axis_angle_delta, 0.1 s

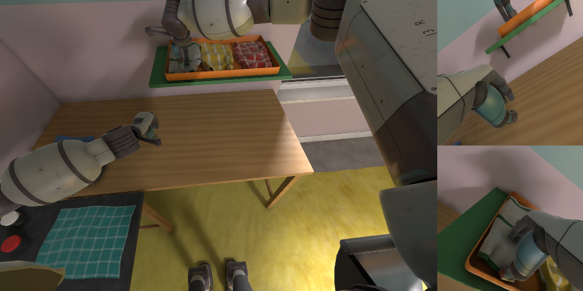R 861 82 346, 0 0 -100, 100 0 0, 68, tips 21 14 153, 30 102 154, 6 103 154. L 626 236 180, 35 -1 -94, -94 0 -35, 25, tips 21 -35 153, 30 -81 154, 6 -81 154. Base. Head -6 54. Camera 112 -7 750, 58 -6 -81, -10 -100 0

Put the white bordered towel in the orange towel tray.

right position: 0.1 0.0 0.7; gripper: 7.0; thumb: 0.0 -0.1 0.0; index: 0.0 0.0 0.0; middle: 0.0 0.0 0.0
left position: 0.0 0.0 -0.1; gripper: 2.5; thumb: 0.0 0.0 0.0; middle: 0.0 0.0 0.0
base: 0.0 0.0 0.0
head: 0.1 0.0
